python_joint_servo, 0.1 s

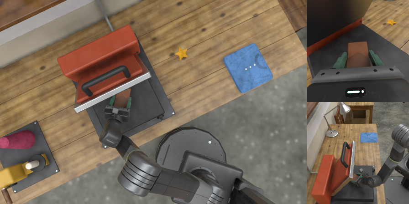R joints 11 51 102 -89 49 -33, 557 -271 117, 13 -79 -60, -99 -16 0, 69. Torso joints 531. Camera 364 -219 1281, 4 -7 -100, -95 -32 -1
arm.servo_j([0.198, 0.896, 1.789, -1.556, 0.847, -0.584])
arm.gripper.move(0.069)
torso.move(0.531)

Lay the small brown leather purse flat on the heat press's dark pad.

arm.servo_j([0.200, 0.904, 1.788, -1.562, 0.846, -0.576])
arm.gripper.move(0.059)
